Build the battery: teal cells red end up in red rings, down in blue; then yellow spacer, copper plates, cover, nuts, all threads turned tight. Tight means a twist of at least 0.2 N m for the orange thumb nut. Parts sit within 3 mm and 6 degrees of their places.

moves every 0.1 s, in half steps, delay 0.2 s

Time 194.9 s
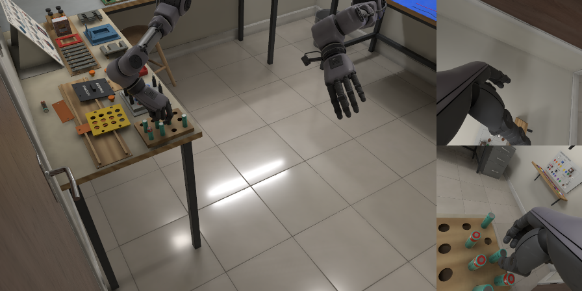C543 R439724519500600500597500477026t515527624i522567625m505567625r489540566l473538559e454643582 L576664456539578451531539587096t515512623i526395624m505394625r484394622l460398603e614645566

R501524502
hold
hold
R500500500
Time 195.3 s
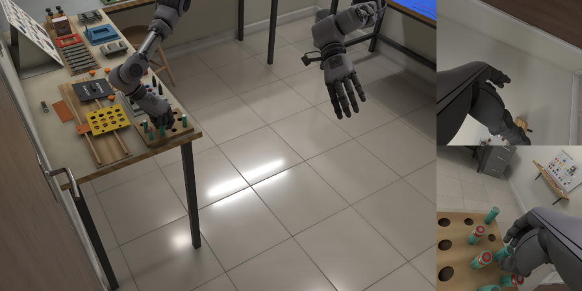C543 R440730519501600500597499477028t515526624i522568625m505568625r489540566l473538559e454642578 L576664456539578451531539587096t515512623i526395624m505394625r484394622l460398603e614645566

hold
Rt500502500i500498500m500499500
Rt500506500i499495500m500495500
Ri499495500
Rt500505500i499494500m500495500
Rt500504500i499494500m500495500
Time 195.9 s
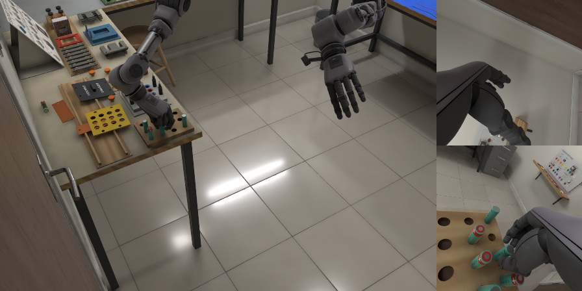C543 R440730518500600500597500477024t515528624i522566626m505566625r489540566l473538559e454642577 L576664456539578451531539587096t515512623i526395624m505394625r484394622l460398603e614645566

Rt500504500i499494500m500495500
Rt500499500i499494500m500495500
Rt500504499i500498499m500499499
R498502501t501510497i500497498m500498498r500500498l500500498
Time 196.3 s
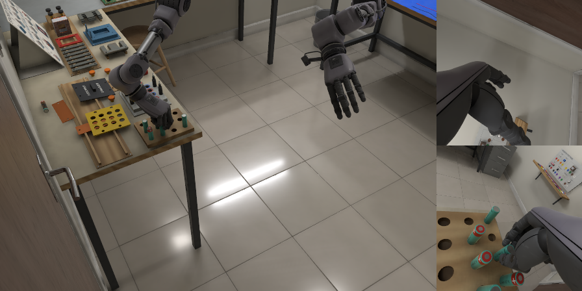C543 R440729518500600500597500477013t515532625i521559626m505560626r489540566l473538559e454642577 L576664456539578451531539587096t515512623i526395624m505394625r484394622l460398603e614645566

Rt502515496i500497498m500498498r500500497
R500498500t501509498i500497499m500498499l500500497
R500488500t501507498i500496499m500497499r500500497
R500474500r500500497l500500498
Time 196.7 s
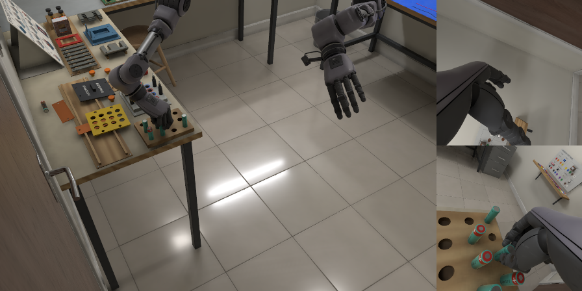C543 R439730518500600500597500477012t515534624i522559625m505560625r489540564l473538558e454642577 L576664456539578451531539587096t515512623i526395624m505394625r484394622l460398603e614645566

R499452498l500500498
R500434500r500500497l500500498
R498424507i500495498m500496498l500501498
R491420519t501509497i500494498m500495498r500501497l500501498
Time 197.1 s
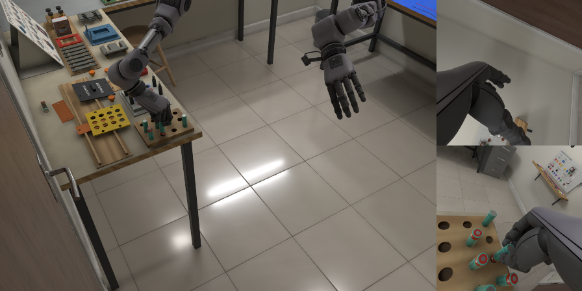C543 R439724518500600500597500477012t515534624i522560626m505561625r489540561l473538555e455643582 L576664456539578451531539587096t515512623i526395624m505394625r484394622l460398603e614645566

R477440547t501510497l500501498
R468462574r500501498l500501498
R460484594r500501499
R455496601r500501499l500501499
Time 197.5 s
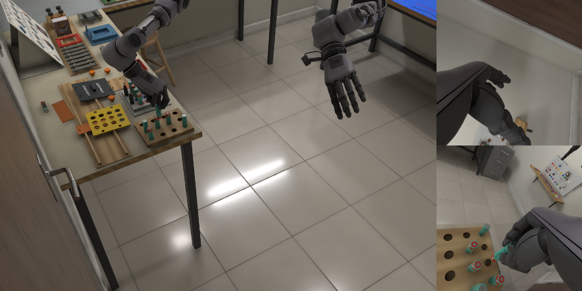C543 R437708523500600500597500477011t515534624i521559625m505560625r488541558l473539553e451645594 L576664456539578451531539587096t515512623i526395624m505394625r484394622l460398603e614645566

R455500601
R455500601
R455500601
R455502601
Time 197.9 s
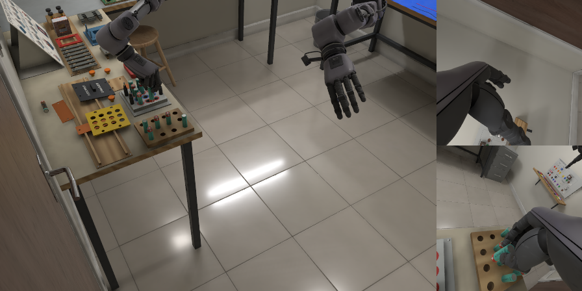C543 R427706547500600500597500477011t515534624i522559625m505560625r488542556l472540551e436637621 L576664456539578451531539587096t515512623i526395624m505394625r484394622l460398603e614645566

R459506595
R464516582
R474538559
R487556532
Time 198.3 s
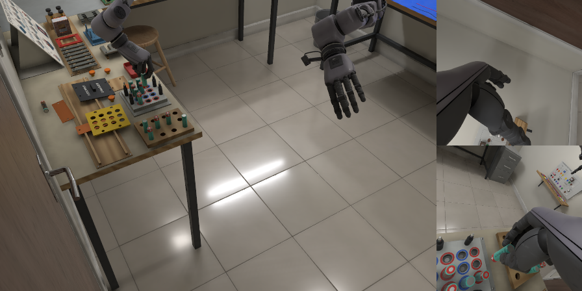C543 R418707568500600500597500477011t515534624i522559625m505560625r488542556l472540551e425624636 L576664456539578451531539587096t515512623i526395624m505394625r484394622l460398603e614645566

R497552512
R498536501
R497518500
hold
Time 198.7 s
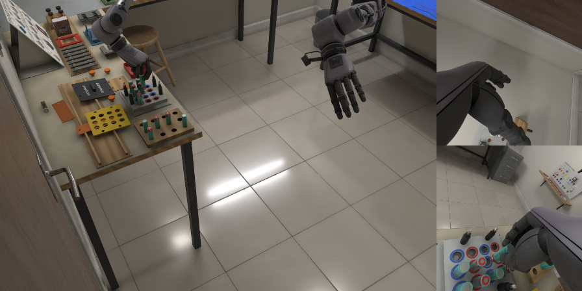C543 R415717575501600500597499477011t515534624i522559625m505560625r488542556l472540551e429628633 L576664456539578451531539587096t515512623i526395624m505394625r484394622l460398603e614645566

hold
hold
R501510502
R501522502
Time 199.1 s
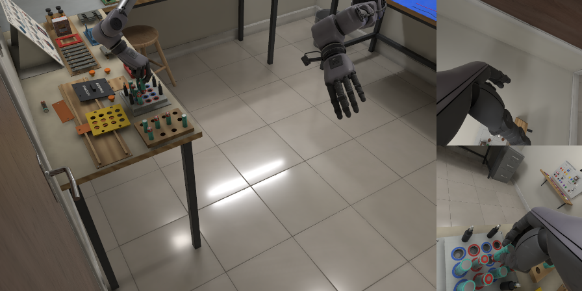C543 R415718575500600500597500477011t515534624i522559625m505560625r488542556l472540551e430629633 L576664456539578451531539587096t515512623i526395624m505394625r484394622l460398603e614645566

R501528502
R500526500
R500522500
R500516500
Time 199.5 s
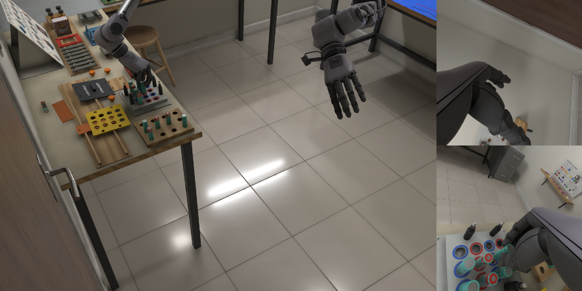C543 R415724575501600500597499477011t515534624i522559625m505560625r488542556l472540551e432632629 L576664456539578451531539587096t515512623i526395624m505394625r484394622l460398603e614645566

R500508500
hold
hold
R500506500
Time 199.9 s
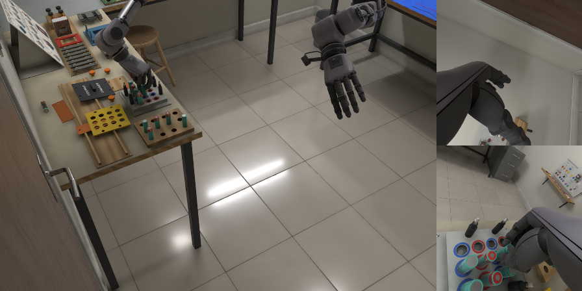C543 R415726575500600500597500477011t515534624i522559625m505560625r488542556l472540551e433633628 L576664456539578451531539587096t515512623i526395624m505394625r484394622l460398603e614645566

R500512500
R500514500
R500512500
R500508500
hold
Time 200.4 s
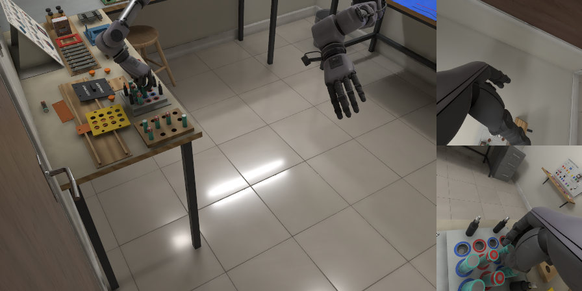C543 R415729575500600500597500477011t515534624i522559625m505560625r488542556l472540551e435635625 L576664456539578451531539587096t515512623i526395624m505394625r484394622l460398603e614645566

Rt500510497r500501499
hold
Rt500507498i500496499m500497499
Rt500502500i500499500m500499500r500500501
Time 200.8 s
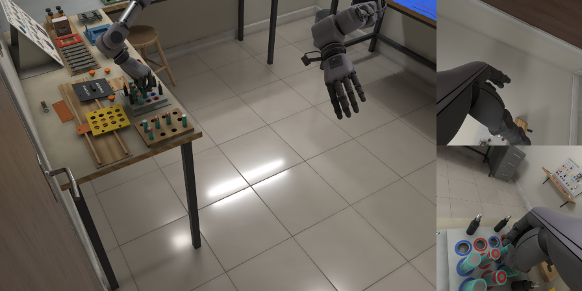C543 R415729575500600500597500477011t515534624i522559625m505560625r488542556l472540551e435635625 L576664456539578451531539587096t515512623i526395624m505394625r484394622l460398603e614645566

Rt501500500i500501500m500501500r500499501
Rt501499500
Ri500501500m500501500
Rt500499500i500501500m500501500
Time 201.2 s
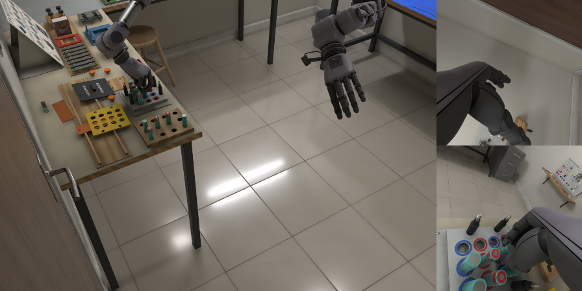C543 R415729575500600500597500477014t515532624i522560626m505561625r488542556l472540551e435635625 L576664456539578451531539587096t515512623i526395624m505394625r484394622l460398603e614645566

Rt500497500i500503500m500503500
hold
Ri500504500r500499502l500499502
Rr500499505l500499504
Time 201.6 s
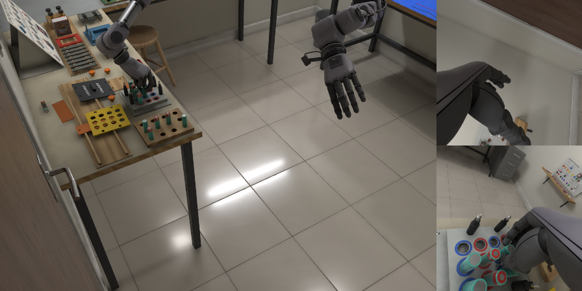C543 R415729575500600500597500477018t515530624i522562626m505564625r488542556l472540551e435635625 L576664456539578451531539587096t515512623i526395624m505394625r484394622l460398603e614645566

R500498500r500499505l500499504
R500488500r500499506l500499505
R500474500r500499505l500499504
R497456500l500499504
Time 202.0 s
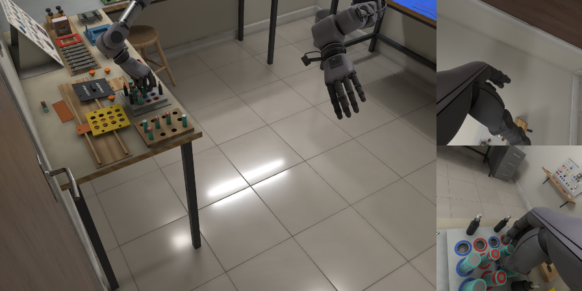C543 R415729575500600500597500477021t515529624i522565626m505565625r489541561l473539555e435635625 L576664456539578451531539587096t515512623i526395624m505394625r484394622l460398603e614645566

R499444496
R515450479
R530466460
R545484437
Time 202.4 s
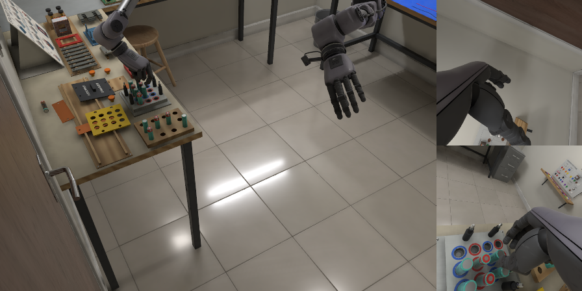C543 R415719574500600500597500477021t515529624i522565626m505565625r489540566l473538559e431630632 L575664456539578451531539587096t515512623i526395624m505394625r484394622l460398603e614645566

R553494421
R559500412
R562500412
R563500411
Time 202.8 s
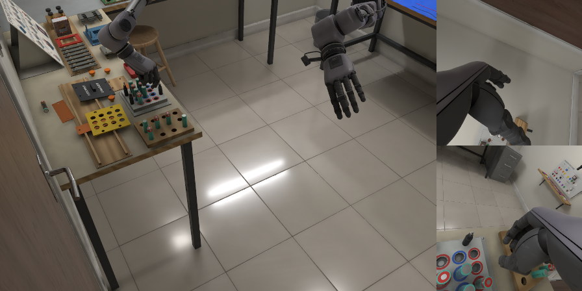C543 R425715560500600500597500477021t515529624i522565626m505565625r489540566l473538560e436635628 L576664456539578451531539587096t515512623i526395624m505394625r484394622l460398603e614645567

R558502414
R553506423
R542512439
R524520465
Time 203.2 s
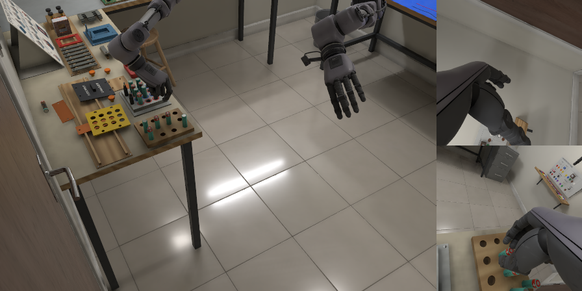C543 R439716541501600500597499477021t515529624i522565626m505565625r489540566l473538560e449644612 L576664456539578451531539587096t515512623i526395624m505394625r484394622l460398603e614645567

R511524484
R503516498
hold
hold
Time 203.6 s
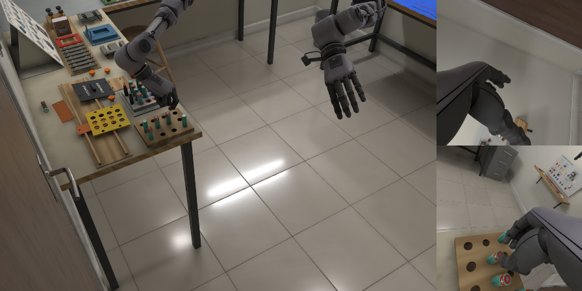C543 R443720534501600500597500477021t515529624i522565626m505565625r489540566l473538560e456647602 L576664456539578451531539587096t515512623i526395624m505394625r484394622l460398603e614645566

R498500501
hold
hold
R497500500
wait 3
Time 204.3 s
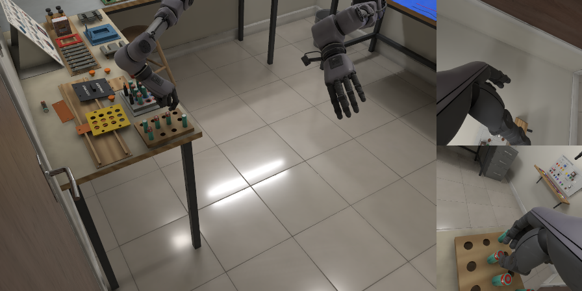C543 R443720534500600500597500477021t515529624i522565626m505565625r489540566l473538560e456647602 L576664456539578451531539587096t515512623i526395624m505394625r484394622l460398603e614645566

R503512500t500498500i500501500m500502500
R503522500t500497500i500503500m500503500
R504530499
R502532499
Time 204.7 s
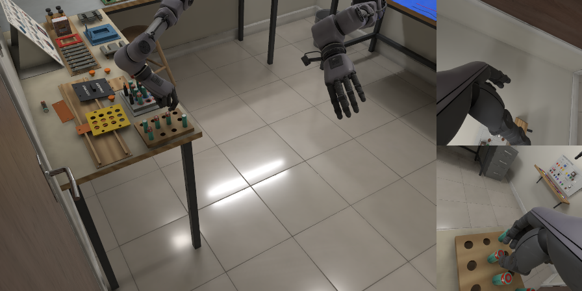C543 R443722534500600500597500477023t515528624i522566626m505566625r489540566l473538560e457647600 L576664456539578451531539587096t515512623i526395624m505394625r484394622l460398603e614645566

R502530499
R500522500
R500514500
hold
